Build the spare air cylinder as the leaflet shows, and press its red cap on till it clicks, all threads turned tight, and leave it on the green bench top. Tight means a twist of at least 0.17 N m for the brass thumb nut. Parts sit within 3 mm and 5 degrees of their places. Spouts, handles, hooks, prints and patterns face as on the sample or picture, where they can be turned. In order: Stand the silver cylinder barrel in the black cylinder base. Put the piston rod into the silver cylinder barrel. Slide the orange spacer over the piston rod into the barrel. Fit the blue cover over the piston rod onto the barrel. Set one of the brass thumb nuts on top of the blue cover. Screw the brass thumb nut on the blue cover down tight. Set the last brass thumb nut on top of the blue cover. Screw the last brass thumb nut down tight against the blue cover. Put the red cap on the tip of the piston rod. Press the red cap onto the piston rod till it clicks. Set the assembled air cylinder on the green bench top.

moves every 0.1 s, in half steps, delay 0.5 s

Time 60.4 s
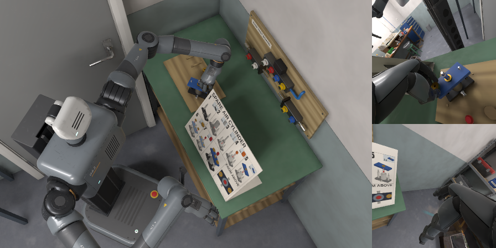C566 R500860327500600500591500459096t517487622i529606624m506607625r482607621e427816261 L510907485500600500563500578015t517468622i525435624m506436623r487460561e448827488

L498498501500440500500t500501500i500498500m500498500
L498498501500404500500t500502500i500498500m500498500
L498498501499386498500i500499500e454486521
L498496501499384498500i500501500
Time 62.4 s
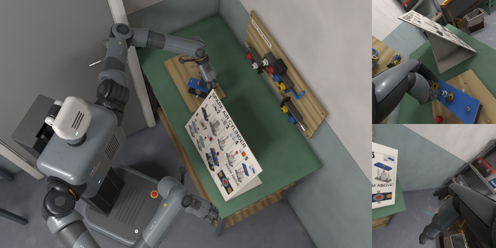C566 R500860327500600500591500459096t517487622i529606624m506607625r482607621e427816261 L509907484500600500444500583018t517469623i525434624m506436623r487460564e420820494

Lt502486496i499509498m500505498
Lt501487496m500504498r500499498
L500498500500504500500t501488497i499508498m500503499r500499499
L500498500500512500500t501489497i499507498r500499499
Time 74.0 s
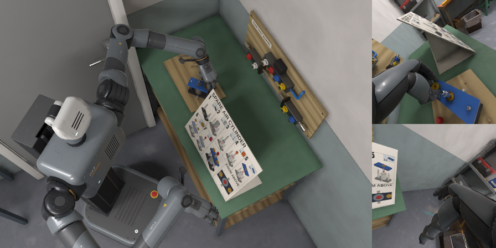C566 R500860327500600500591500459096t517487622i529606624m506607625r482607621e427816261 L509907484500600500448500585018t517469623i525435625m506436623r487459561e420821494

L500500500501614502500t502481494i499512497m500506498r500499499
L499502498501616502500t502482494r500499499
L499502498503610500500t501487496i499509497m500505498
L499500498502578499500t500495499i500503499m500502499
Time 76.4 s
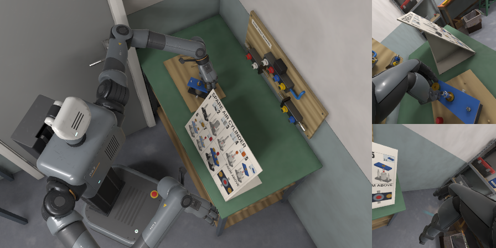C566 R500860327500600501591500459096t517487622i529606624m506607625r482607621e427816261 L509907484500600500448500585020t517471623i525434625m506435624r487460566e420821494

L500500497503616500500r500500497
L499500498501616502500
L500500497501610502500t501484495i499509498m500507498
L500500500501580502500t501494498i500503499m500502499r500500501
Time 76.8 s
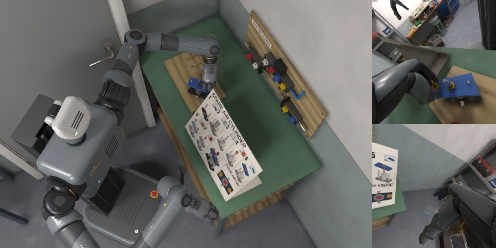C566 R500860327500600500591500459096t517487622i529606624m506607625r482607621e427816261 L509907485500600499513501599016t517468622i525435624m506437623r487460563e434827492

L500500500500544500500t500501500i500499500m500499500
L499500498500510500500t500501500i500499500e503492500
L500500500500482500500t500502500i500498500m500498500r500500501
L498498501500440500500t500502500i500498500m500498500
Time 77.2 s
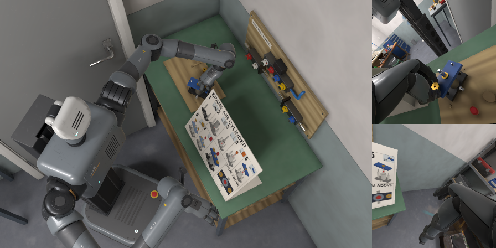C566 R500860327500600500591500459096t517487622i529606624m506607625r482607621e427816261 L510907484500600500583500555016t517469623i525436624m506437623r487460559e450829487

L498496501500404500500i500497500m500498500
L498498501500388500500t500502500
L498498501500386500500t500502500i500499500m500498500r500500503e439484524
L498498501499386498500t500503500m500498500r500500504
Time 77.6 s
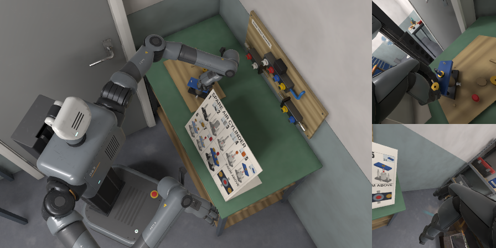C566 R500860326500600500591500459096t517487622i529606624m506607625r482607621e427816261 L510907484500600500595500533020t517471623i525434624m506436623r487460560e453828485

L498498501499386498500t500502501m500498501r500500504
L497500502499386498500t500502501m500498501r500500503e406476520
L497500502499392498500t500498501i500501501m500501501r500500502
L497500500499424498500t500495500i500504500m500505500
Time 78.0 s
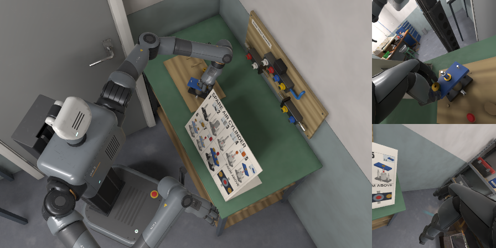C566 R500860327500600501591500459096t517487622i529606624m506607625r482607621e427816261 L510907484500600500551500586024t517473623i526431624m506433624r487460561e447828488

L499502498499458498500t500494500i500505500
L502502499t500497499i500502499m500501499
L501502502499496498500t501489497i500506498m500504498r500500498
Lt502483494i499508497m500507497r500500497
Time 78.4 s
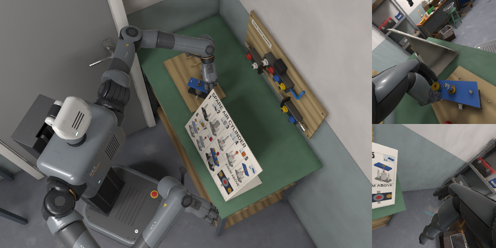C566 R500860327500600500591500459096t517487622i529606624m506607625r482607621e427816261 L509907485499600500470499595028t517476624i526431624m506431624r487460566e429823493

Lt502480493i499511497m500508497
Lt502483494i499510497r500500497
L502498499500508500500t502485495m500506498r500500497
L502498499501522502500
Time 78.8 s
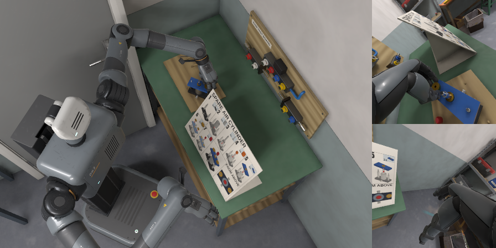C566 R500860326500600501591500459096t517487622i529606624m506607625r482607621e427816261 L509907484500600500444500583020t517471623i525434624m506435624r487460566e420820494

L502500499503558500500i499509498r500500497
L502502499502594499500t501486496
L502502499500610500500e594520484
L500500497501614502500t501483494i499510497m500507497r500499498
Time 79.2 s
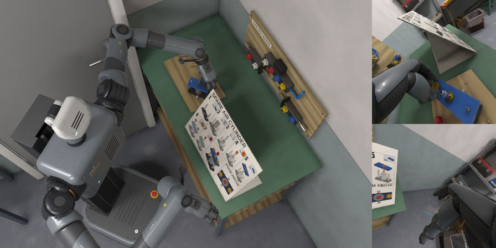C566 R500860327500600500591500459096t517487622i529606624m506607625r482607621e427816261 L509907484500600499445501583016t517468622i525434624m506436623r487460563e420820494

L499500498502614503500t502481493i499511497r500499498
L499502498501614502500t502479493i499512497m500509497
L499502498503616500500t502480493m500508497r500499499
L499502498503610500500t501485496i499509498m500506498
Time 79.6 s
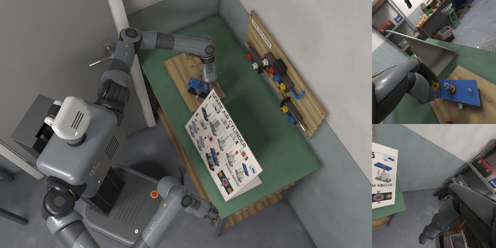C566 R500860327500600500591500459096t517487622i529606624m506607625r482607621e427816261 L509907484501600500493500600016t517468623i525434624m506437623r487460559e429825493

L498502501501580502500t500495499i500503499m500502499
L498502501501542502500t500500499i500499500m500499500r500501501e512492496
L498502501502508499500t500501500i500498500m500498500
L498500501502480499500t500501500i500498500m500498500
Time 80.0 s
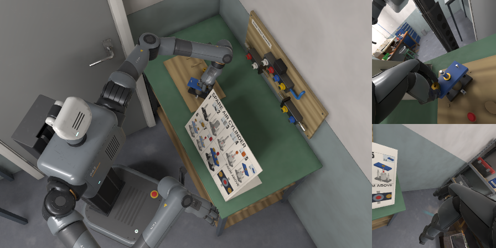C566 R501860326500600500591500459096t517487622i529606624m506607625r482607621e427816261 L510907484500600499570500571016t517468623i525435624m506437623r487459557e447828488

L498498501500440500500t500501500i500497500m500498500
L498496501500404500500t501501500m500498500
L498498501500388500500i500499500
L498498501497386500500t500502500r500500501e440488523
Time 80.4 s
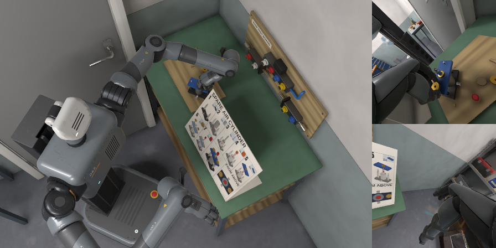C566 R500860326500600501591500459096t517487622i529606624m506607625r482607621e427816261 L510907484500600500595500530019t517470623i525434625m506436624r487458558e453828485

L498498501497386500500t500503500m500499500r500501504
L498498501499386498500t500503500m500498501r500501506
L498500501499386498500r500501506e402474521
L498498501499390498500t500498501i500502500m500501501r500500505
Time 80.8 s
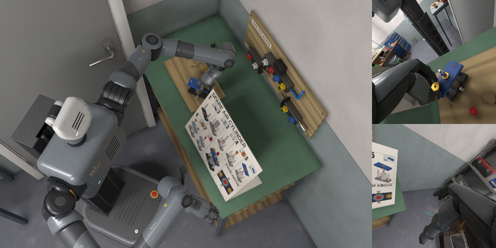C566 R501860327500600501591500459096t517487622i529606624m506607625r482607621e427816261 L510907485500600501568499573023t517472623i526431625m506433624r487459558e450828487

L500498500499422498500t500496500i500505500m500505500
L500500500499460498500t500496500i500499500
L502502499499492498500t500497499i500502499m500501499
L502502499499516498500t501488497i500506498m500504498r500500498
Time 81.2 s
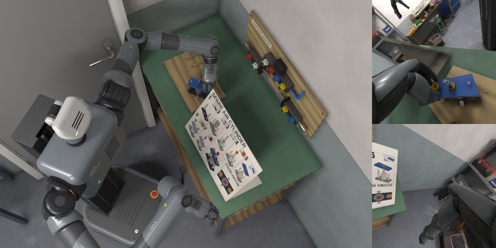C566 R500860327500600500591500459096t517487622i529606623m506607625r482607621e427816261 L509907485499600500490500600027t517475623i526431625m506432624r487460563e434825492

L500502500502556499500t502478493i499513497m500510496r500500497e546516496
L500502500503594500500t502478492i499512497m500510496
L502502499501612502500t502478492i499513496m500510496r500500497
L502502499501614502500t503477491i499515496m500511496r500500497e595518478
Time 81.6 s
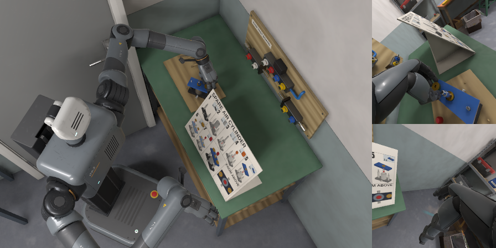C566 R500860326500600501591500459096t517487622i529606624m506607625r482607621e427816261 L509907484499600500445500584021t517471623i525432625m506435625r487460566e421820494

L499500498501614502500t503476491
L499500498501614502500m500510496r500500497
L498502501501616502500t503479492i499513496m500508496
L498502501503610500500t502485496i499509498m500506498
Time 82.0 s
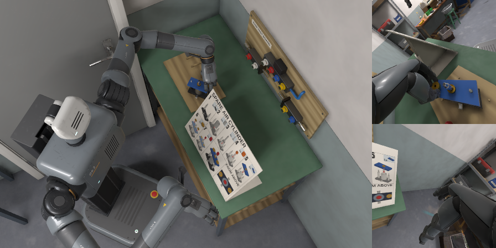C566 R500860327500600500591500459096t517487622i529606624m506607625r482607621e427816261 L509907484500600500492500600016t517468622i525434624m506437623r487460564e429824493

L498502501502578499500t501495498i500503499m500502499r500500501
L500502500500542500500t500501500i500499500m500499500
L500502500500508500500t500501500i500499500m500499500
L500500500500480500500t500501500i500498500m500498500r500500501e498494501
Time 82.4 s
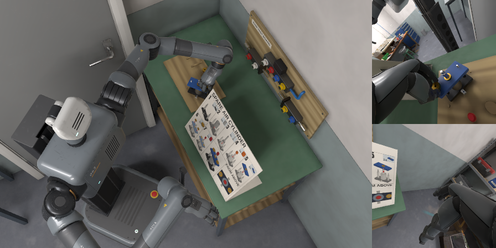C566 R500860326500600500591500459096t517487622i529606624m506607625r482607621e427816261 L510907484500600499570500571015t516468623i525434625m506438624r487460560e448828488

L498498501500440500500t500502500i500498500m500498500
L498498501500404500500t500503500i500497500m500496500
L498498501499388498500m500498500
L498498501499386498500t500503500i500499500m500498500r500500502e437482525
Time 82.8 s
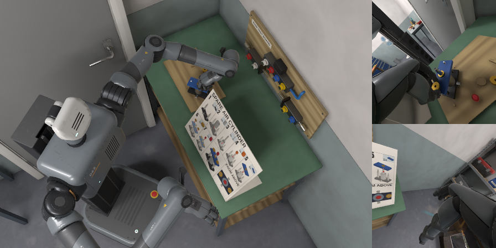C566 R500860326500600500591500459096t517487622i529606624m506607625r482607621e427816261 L510907484500600500596500529019t517470623i525433625m506436624r487460560e453829485

L498498501499386498500i500501500m500498500r500500503
L500496500499384498500t500502501r500500504
L498498501499384498500m500499501r500500503
L498500501499392498500t500498501i500503500m500502501r500500503e412472514
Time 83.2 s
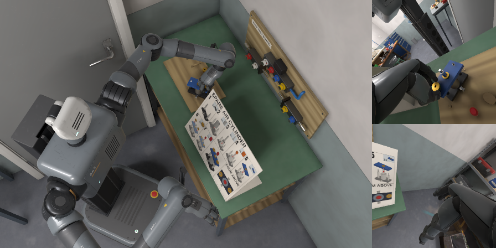C566 R501861327500600501591500459096t517487622i529606624m506607625r482607621e427816261 L510907484500600500568500573024t516472623i526430625m506433624r487460561e450828487

L500500500498424497500t501494500i500505500m500504501
L500500500498458497500i500505500m500505500
Lt501495499i500502500m500502499
L502500499500496500500t501490497i500504498m500504498r500500498
